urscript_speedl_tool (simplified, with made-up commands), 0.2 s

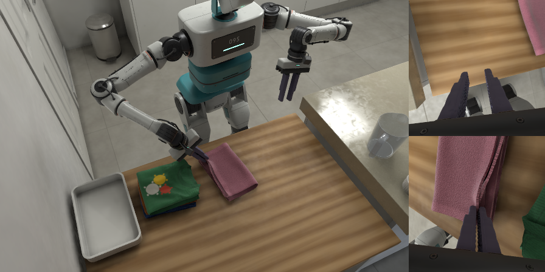R -22 1117 784, 50 85 17, -72 52 -45, 5. L 318 961 976, -12 94 -31, -93 -22 -30, 30. Base. Camera 1952, -2 78 63, 100 2 0

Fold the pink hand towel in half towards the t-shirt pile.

right: speedl(in_tool([-0.001, 0.005, -0.004, -0.08, -0.02, 0.00]), a=5)
right: rq_move(216)
left: speedl(in_tool([0.000, 0.000, 0.000, 0.00, 0.00, 0.00]), a=5)
left: rq_move(195)
set_base([0.000, 0.000, 0.00])
